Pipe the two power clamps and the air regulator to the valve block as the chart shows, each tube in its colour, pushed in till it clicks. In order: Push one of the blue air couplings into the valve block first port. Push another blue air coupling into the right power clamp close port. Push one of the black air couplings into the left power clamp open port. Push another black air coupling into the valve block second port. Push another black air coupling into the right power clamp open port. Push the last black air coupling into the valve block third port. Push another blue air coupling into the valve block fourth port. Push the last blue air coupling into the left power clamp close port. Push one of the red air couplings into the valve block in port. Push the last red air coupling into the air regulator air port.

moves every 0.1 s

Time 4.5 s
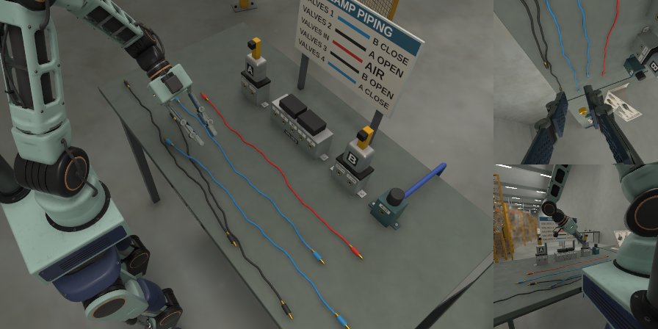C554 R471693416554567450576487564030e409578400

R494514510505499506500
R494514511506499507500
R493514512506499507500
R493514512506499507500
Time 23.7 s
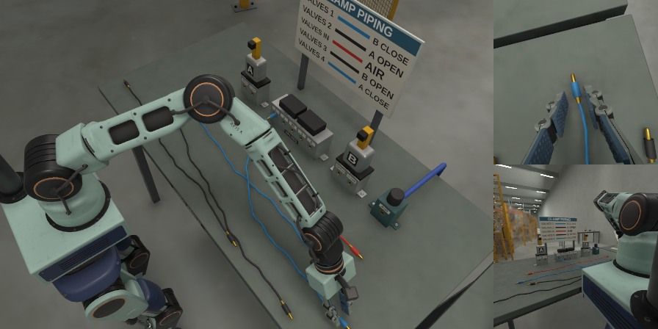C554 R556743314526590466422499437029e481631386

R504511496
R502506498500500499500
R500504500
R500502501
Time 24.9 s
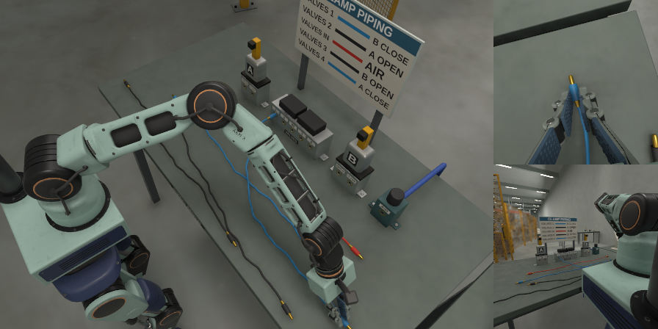C554 R557746313527590466422500438012e482634384

hold
R500483500500499500500e496490502
R500466500500496500500e491477502
R499459504501490500500e488468497
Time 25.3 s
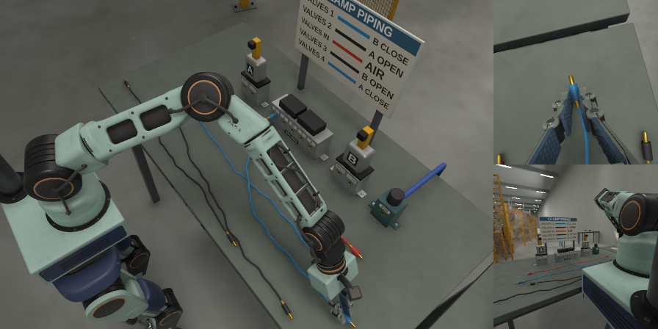C554 R557736313529590467425500434012e480629385

R499462509500485501500e485463492
R500466517500482501500e482463492
R500471525500482500500
R499481533500482500500
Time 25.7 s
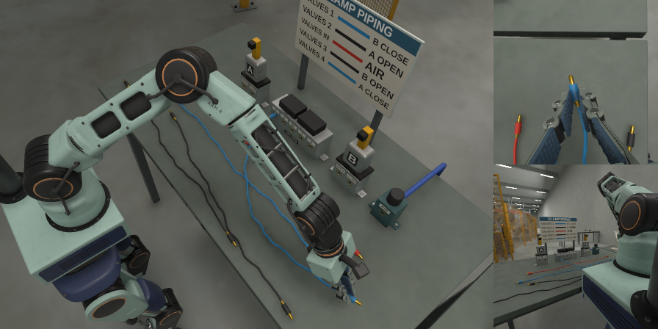C554 R556723322536590476445500417012e473613382

R499490537500482501500
R499496539500481501500
R499498539501482500500
R499499540501482500500
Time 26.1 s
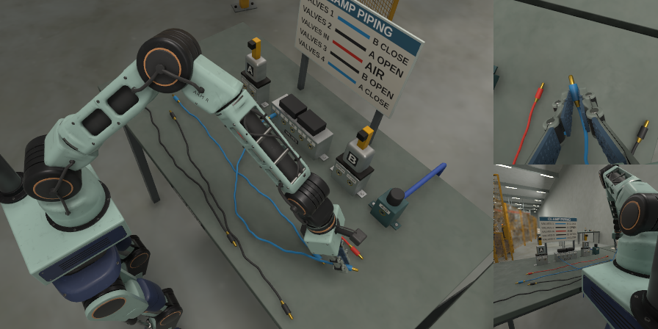C554 R556721339541590487470500405012e467604381

R499499539500482500500
R499500540500481500500
R498500539501482500500
R498499540501482500500
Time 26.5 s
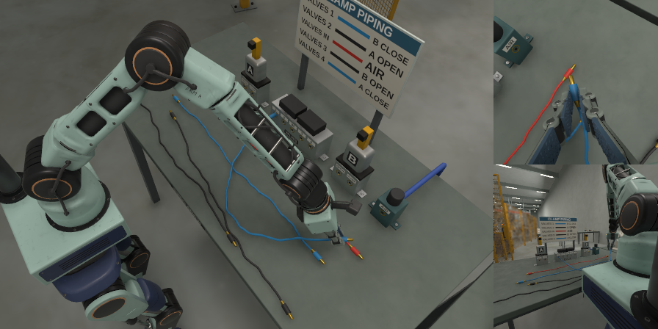C554 R556721357543590499498500400012e463599378

R498500541501481501500
R499499540500481501500
R499499540500482500500
R499500539501482500500
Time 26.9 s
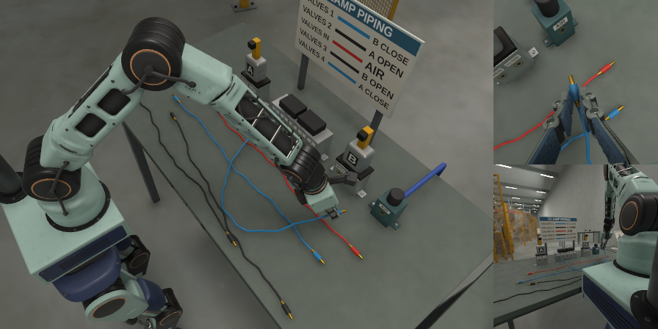C554 R555721375542590510525499403012e462598377

R499501539501482500500e502502500
R500504539501482500500
R501509538500482500500
R505520532500484500500
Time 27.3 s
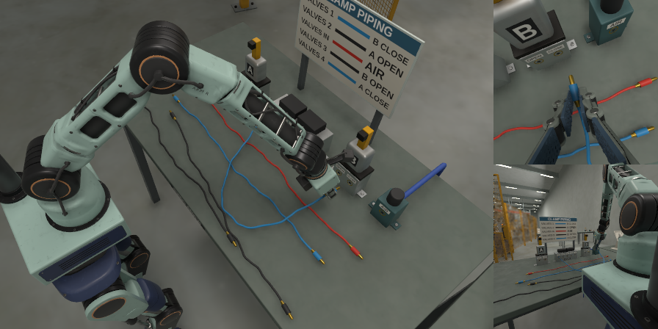C554 R556724391537590521551499414012e464600378

R510529527501487500500
R514530521501492500500
R515523514
R510513507
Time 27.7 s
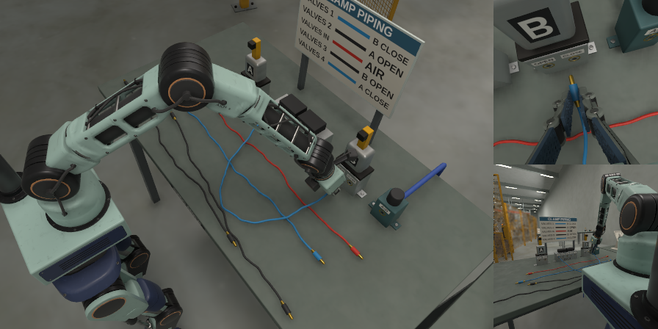C554 R561735399534591525559501419012e472611379

hold
R500499500500500499500
R499499500
hold
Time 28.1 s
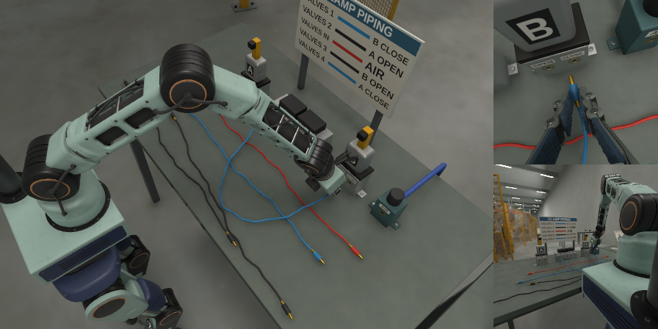C554 R562735400535590525559500419012e473612379

hold
R507500499
R514500498
R514501500
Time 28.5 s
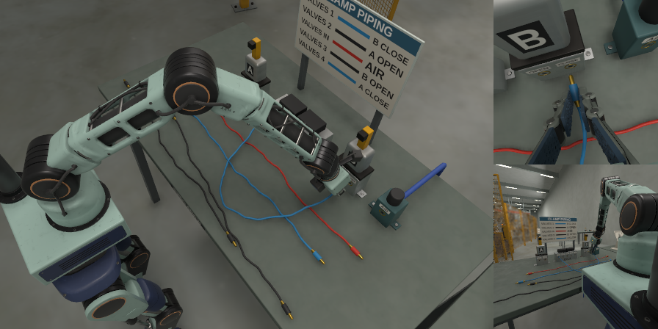C554 R565735399534590525559500419012e474614379

R510500504
R507500506
R506500505
R506500504
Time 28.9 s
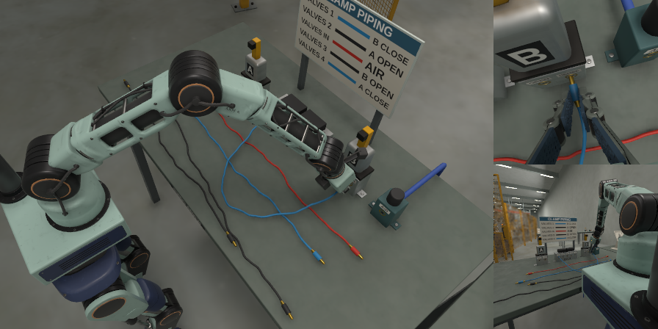C554 R569736401535590525559500419012e476617381

R506499504501500499500
R505498505
hold
hold
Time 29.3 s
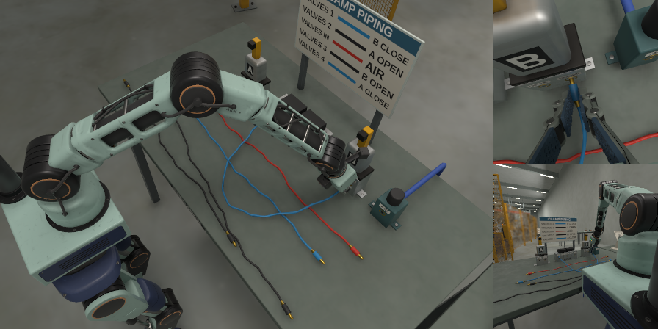C554 R569736401534590526559500419012e476618381

R505498504
R507498506
R508498507501500498500
R510497508502500497500
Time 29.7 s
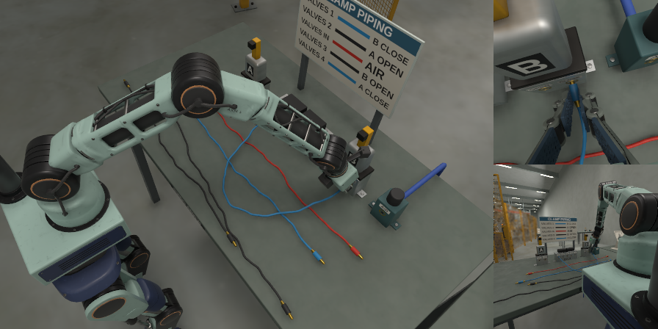C554 R570736402535590526559500419012e477619382

R512497510503500496500
R514496511
R512497509
R511497509
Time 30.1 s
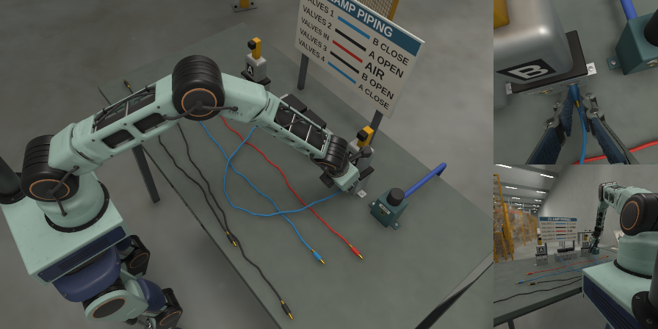C554 R571736403535590527559501419012e477620381

R507498506500500498500
R503498503499500499500
R500499501499500500500
R499500500
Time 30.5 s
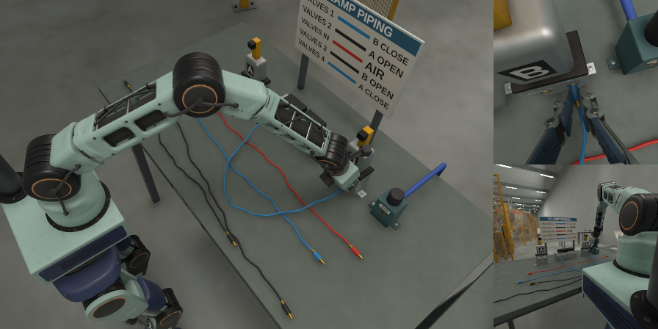C554 R571736403535590525559500419012e477619383

R498500499
R498500500500500501500
hold
hold
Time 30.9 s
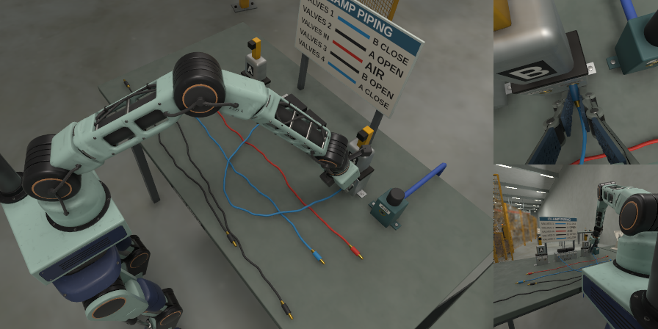C554 R571736403535590525559500419012e477619383

R498500499500500500517
hold
hold
R500500500
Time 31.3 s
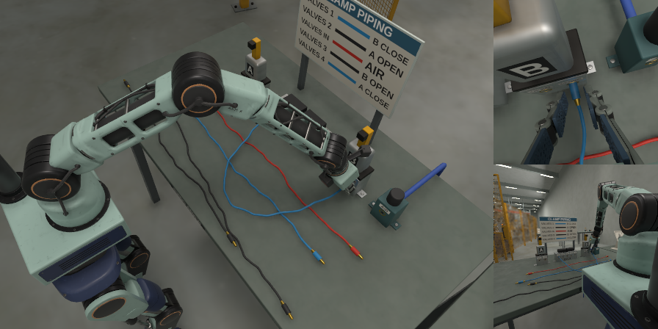C554 R571736403535590525559500419029e476619382

R499498500
R494485496
R486470493500499500500e485474499
R474464497500496500500
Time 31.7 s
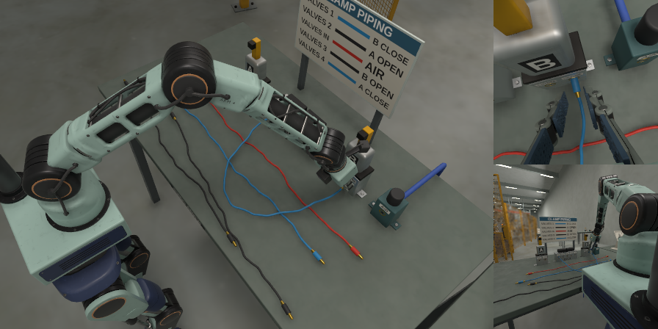C554 R566727401535590526560500420029e473613382

R464469506500492501500
R458482516500489501500
R454494524500486501500
R453501528499484501500
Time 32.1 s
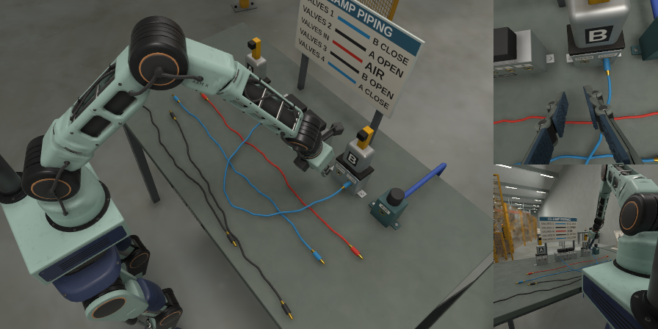C554 R548720409529590531573500432029e463599380

R452503529499484501500
R454503529500485501500
R454503529500485501500
R455503528500485501500
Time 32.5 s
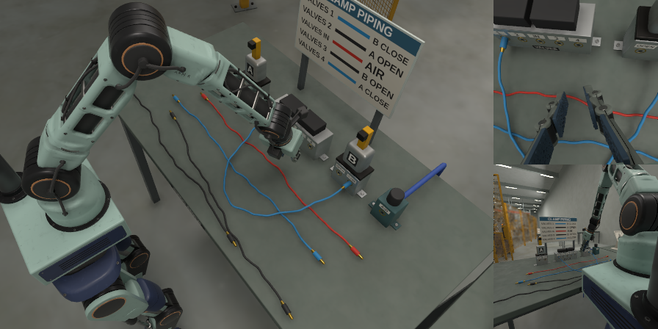C554 R527721422521591536587499451029e456593379

R454503529500485501500
R454503528500485501500e490493505
R453502529500484501500e490493507
R453502529500484501500
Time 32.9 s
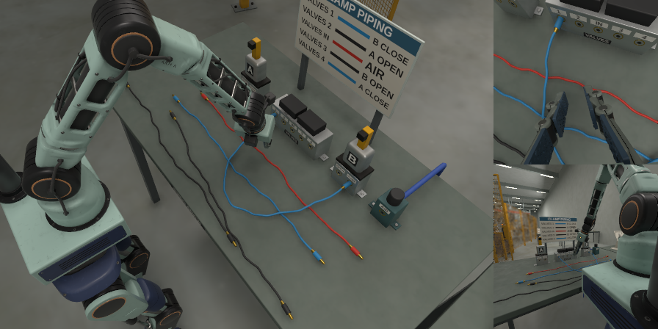C554 R507722435512591540596500472029e452590380

R454503529500485501500
R454503528500485501500
R452503529500484500500
R453502529500485500500
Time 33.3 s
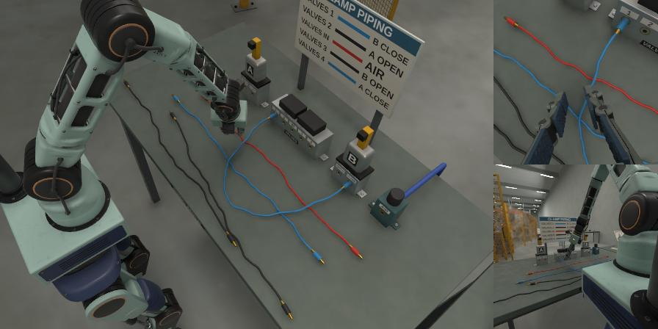C554 R486724448502591541600499495029e448588383

R454502529500485501500
R455502528500485501500
R453503528500485501500
R453502529500485500500
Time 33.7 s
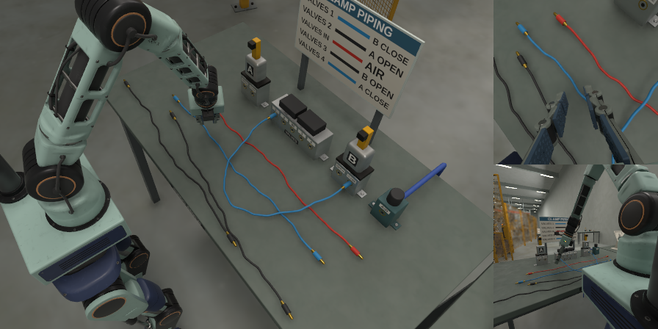C554 R466725461493591540598500518029e446588390

R453502529500484500500e490502521
R454504529500485501500e491504523
R455507529500485501500
R461516529500486500500
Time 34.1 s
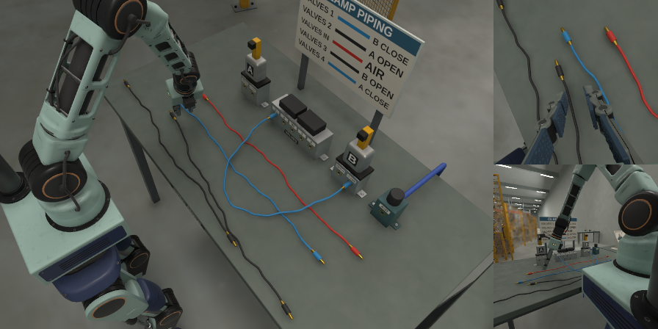C554 R446727474483591537592500540029e442589400

R467526528500487500500
R477530523501492500500
R487527517
R495515508
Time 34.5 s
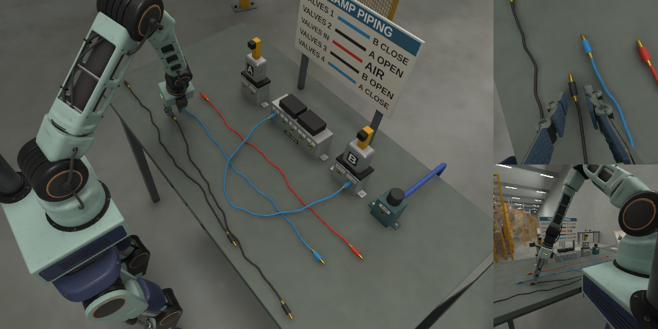C554 R437739483480591536587500549029e446599412

hold
R500500499500500500500
hold
hold
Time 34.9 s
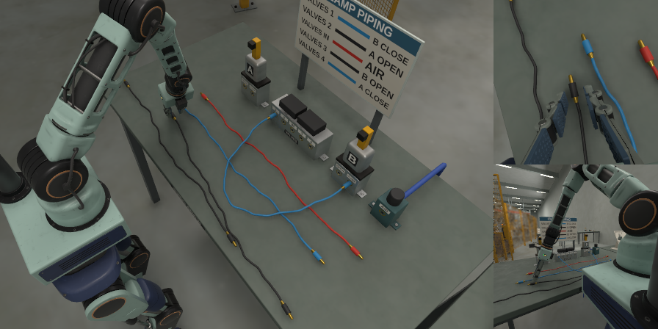C554 R437740483480591536587500549029e447600412

R497508502
R495515503501501500500
R495515503
R498511502
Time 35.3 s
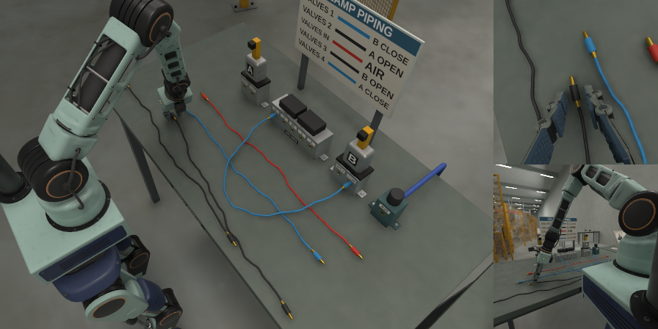C554 R436745484480591536588500548029e449604414

R499507502
R499505501
hold
R500502501500500500490
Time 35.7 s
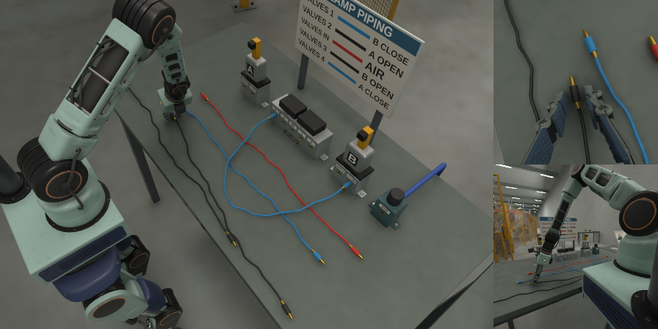C554 R435746484480591537588500548029e450606415

R500502501500500500490
R500503501500500500490
R501502501500500500479
hold
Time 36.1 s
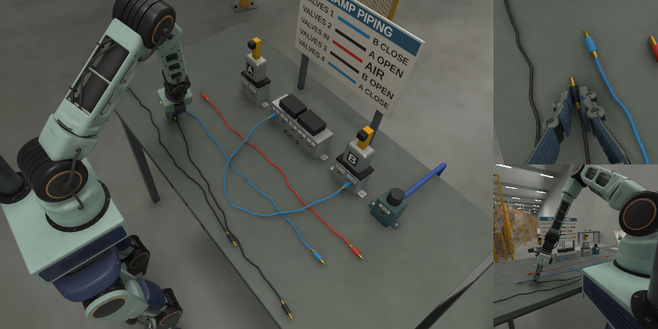C554 R435746484480591536588500548013e450606415

hold
hold
hold
hold
hold
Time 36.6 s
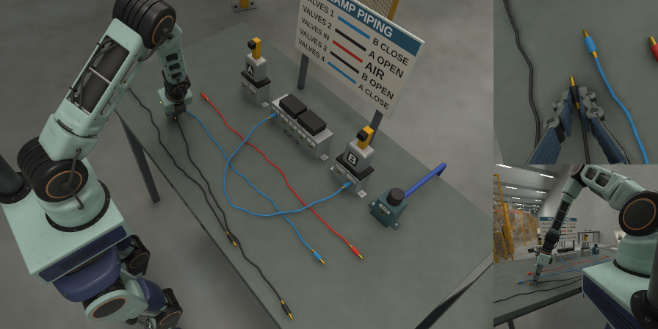C554 R436746484480591536588500548012e450606415

R500485500500502500500
R500469500500506500500
R502464500499511500500
R504469502499516500500
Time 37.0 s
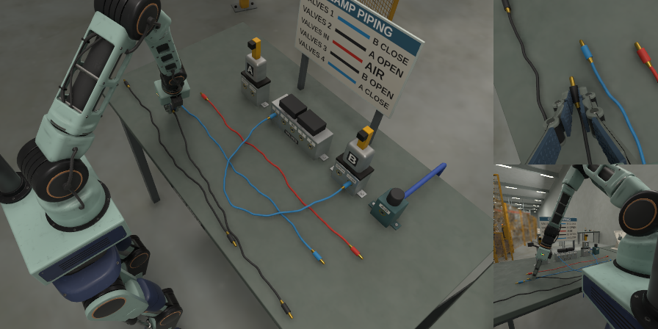C554 R436736484484591538592500540012e443597412

R508475503500518500500
R512476505500518500500
R515479506500518500500
R518483508500519500500
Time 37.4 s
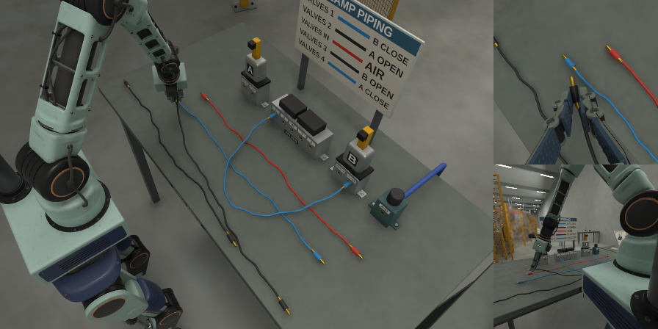C554 R441725486494591541599500514012e431589410

R522488509500519500500
R524492510500518500500
R525496511500519500500
R525498510499519499500e476505519
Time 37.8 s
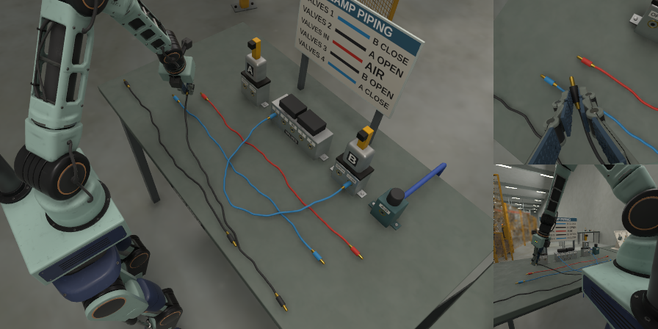C554 R451722490505591541599501484012e423588413

R525499510499518499500e476507520
R525499511500519499500e478509521
R526500510500519499500e480511521
R525500510500519499500e480513521
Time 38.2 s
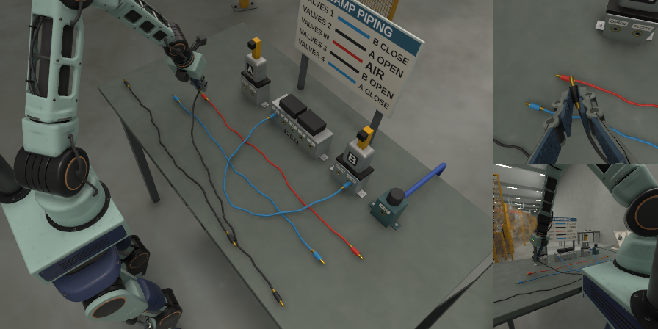C554 R462721495517591537591500458012e414592422

R525502510500519499500e480517523
R524503510500519499500e480520524
R524505511500518500500e482523525
R523509511500518500500
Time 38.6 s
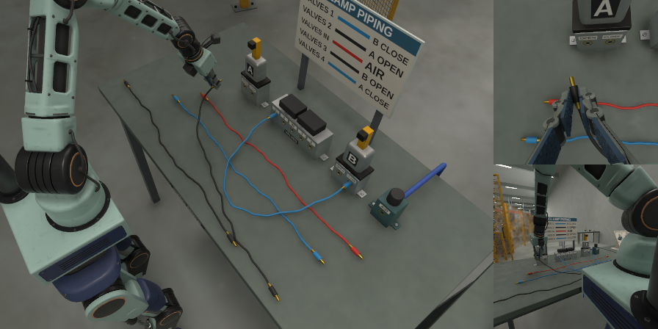C554 R473722499527591530575500434012e406600433

R522519511500517499500
R521527511501515499500
R519528512501509499500
R517523511
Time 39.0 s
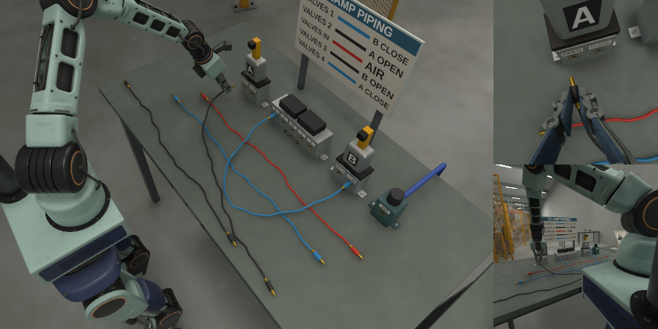C554 R483732504533591524559499420012e404615444

R510513507
R503504502
hold
hold
